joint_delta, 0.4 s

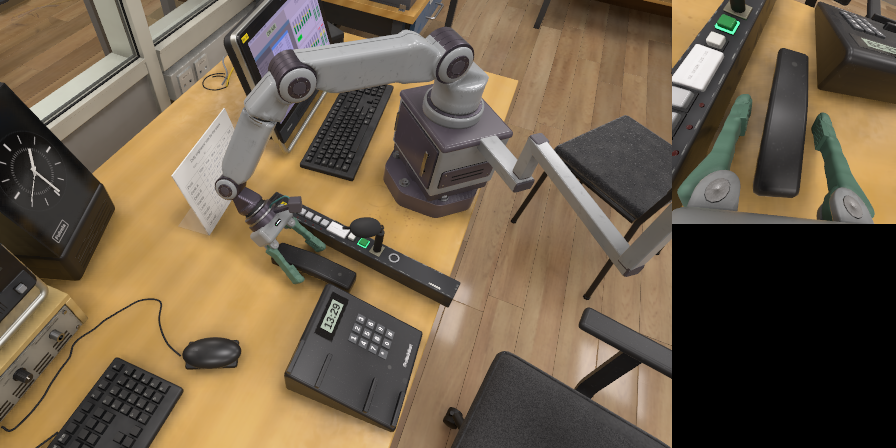R joints -2 81 72 -140 -69 -160, 368 144 27, -51 58 -64, 73 68 2, 76. Camera 520 633 799, -25 -57 -78, -94 35 4

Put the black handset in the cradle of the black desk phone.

R500500500500500500449
